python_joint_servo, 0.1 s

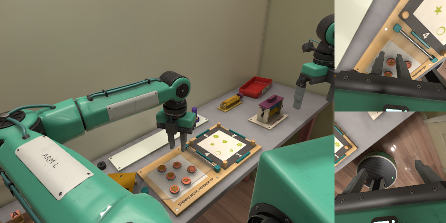R joints 105 60 -88 122 -75 99 -117, 465 -274 177, 0 0 -100, 0 -100 0, 110. L joints 94 41 -92 112 93 -89 34, 525 150 71, -1 0 -100, -61 -79 0, 27. Torso joints 505. Camera 3 282 518, 84 -17 -51, -24 -97 -7
right.servo_j([1.841, 1.056, -1.530, 2.125, -1.312, 1.733, -2.048])
right.gripper.move(0.110)
left.servo_j([1.640, 0.709, -1.609, 1.959, 1.624, -1.557, 0.588])
left.gripper.move(0.027)
torso.move(0.505)

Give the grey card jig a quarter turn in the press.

right.servo_j([1.841, 1.056, -1.529, 2.125, -1.310, 1.734, -2.048])
left.servo_j([1.647, 0.585, -1.626, 1.822, 1.624, -1.543, 0.705])
